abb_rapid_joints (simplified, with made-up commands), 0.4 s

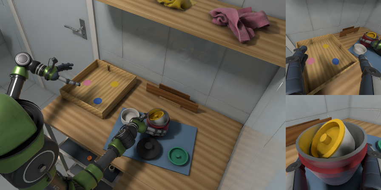R joints -5 1 85 -135 15 -123, 679 -211 61, 85 -40 -35, -43 -90 0, 126, tips 0 -74 146, 12 71 147, -12 69 149. L joints 29 -3 120 75 -105 42, 532 241 227, 81 -38 -45, -42 -91 0, 126, tips 0 75 145, 12 -74 147, -12 -74 147. Torso joints 658. Base. Camera 40 -580 1071, 54 40 -74, 63 -77 5
T_ROB_R: MoveAbsJ [-5.3,0.5,84.9,-135.2,15.4,-123.1], v10, fine, tool0;
T_ROB_R: g_MoveTo 126.1;
T_ROB_R: Set_thumb [0.0,-73.5,146.0];
T_ROB_R: Set_index [11.5,71.4,147.5];
T_ROB_R: Set_middle [-11.5,69.3,148.5];
T_ROB_L: MoveAbsJ [29.4,-2.7,120.1,75.1,-105.3,41.7], v10, fine, tool0;
T_ROB_L: g_MoveTo 126.1;
T_ROB_L: Set_thumb [0.0,75.2,145.4];
T_ROB_L: Set_index [11.5,-74.1,146.5];
T_ROB_L: Set_middle [-11.5,-74.1,146.5];
Set_torso [657.8];
Set_base [0.0,0.0,0.0];

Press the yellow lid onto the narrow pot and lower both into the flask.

T_ROB_R: MoveAbsJ [-4.2,-5.6,94.0,-126.8,21.5,-133.0], v100, fine, tool0;
T_ROB_R: g_MoveTo 121.7;
T_ROB_R: Set_thumb [0.0,-70.2,147.6];
T_ROB_R: Set_index [11.5,69.7,147.9];
T_ROB_R: Set_middle [-11.5,68.0,148.6];
T_ROB_L: MoveAbsJ [29.4,-2.7,120.1,75.1,-105.4,41.7], v10, fine, tool0;
Set_base [0.0,0.1,0.0];
